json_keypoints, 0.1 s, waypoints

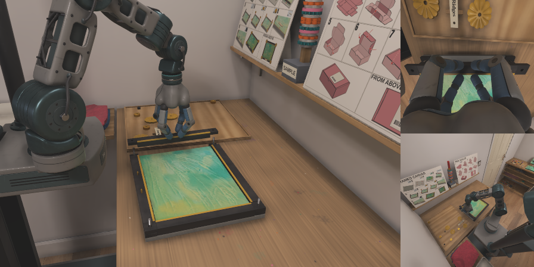R 388 49 90, 0 0 -100, 74 -67 0, 29, tips 0 -24 155, 24 0 155, 0 24 155, -25 0 156. Base. Camera 256 -844 520, 21 87 -44, 97 -23 1
{"arm": {"points": [388.1, 48.5, 209.9, 370.1, 65.1, 89.9, 406.7, 32.1, 89.9], "thumb": [0.0, -23.8, 155.1], "index": [24.0, 0.0, 155.5], "middle": [0.0, 24.5, 155.5], "ring": [-24.7, 0.0, 155.6]}, "base": [0.0, 0.0, 0.000]}

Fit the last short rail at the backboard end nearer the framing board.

{"arm": {"points": [388.8, 47.9, 193.4, 376.4, 59.1, 73.4, 402.0, 36.6, 73.4], "thumb": [0.0, -4.8, 145.1], "index": [-5.5, 0.0, 137.5], "middle": [0.0, -5.6, 137.4], "ring": [6.2, 0.0, 137.5]}}
